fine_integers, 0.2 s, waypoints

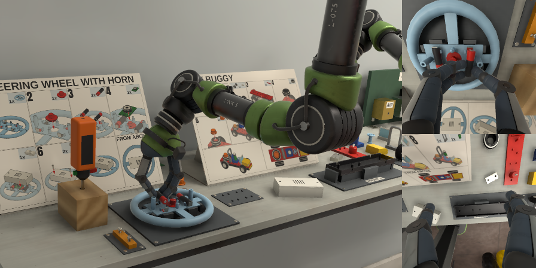R 618 -139 193, 14 5 -99, 30 -95 0, 126, tips 0 -75 146, 12 74 147, -12 74 147. L 387 431 54, 0 0 -100, -21 98 0, 9, tips 0 13 145, 12 -12 146, -12 -13 146. Base. Camera -691 721 524, 90 -32 -28, -31 -95 7
61845,-13929,19312,-30726,-4765,-2280,12610,0,-7485,14559,1151,7362,14674,-1152,7362,14674,38706,43140,5381,-3324,31219,-10,854,0,1278,14465,1151,-1236,14591,-1152,-1336,14588,0,0,0

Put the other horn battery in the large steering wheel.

61847,-13942,19307,-30713,-4762,-2291,12610,0,-7483,14560,1151,7360,14675,-1152,7360,14675,38709,43126,4810,-3329,31213,-12,0,0,501,14154,1152,-389,14234,-1151,-775,14373,-15,6,-1
